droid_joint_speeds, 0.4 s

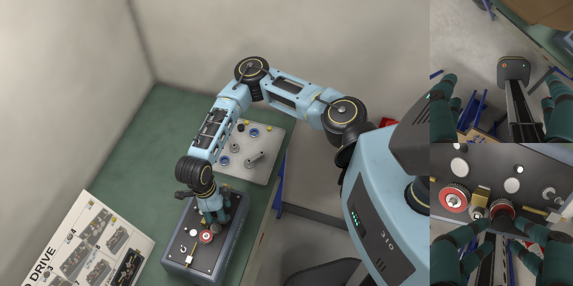R joints 72 65 -80 115 91 -92 157, 383 -245 1006, -19 6 -98, -30 -95 0, 33, tips 18 -24 131, 19 25 131, -19 19 130, -19 -19 130. L joints 113 51 -86 117 -66 102 -20, 378 162 1217, 0 0 -100, 0 -100 0, 112, tips 19 66 131, 19 -66 131, -19 -66 131, -19 66 131. Torso joints 794. Base. Camera 419 207 1978, -7 -57 -82, -96 25 -10

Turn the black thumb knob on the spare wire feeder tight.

[0.03, 0.04, 0.02, 0.10, -0.09, 0.02, 0.07, 0.72, 0.000, 0.000, 0.000, 0.000, 0.000, 0.000, 0.000, 0.002, 0.000, 0.000, -0.003, 0.001, 0.00, 0.00, 0.00, 0.00, 0.00, 0.00, 0.00, 0.00, 0.000, 0.000, 0.000, 0.000, 0.000, 0.000, 0.000, 0.000, 0.000, 0.000, 0.000, 0.000, 0.000, 0.000, 0.000, 0.000]
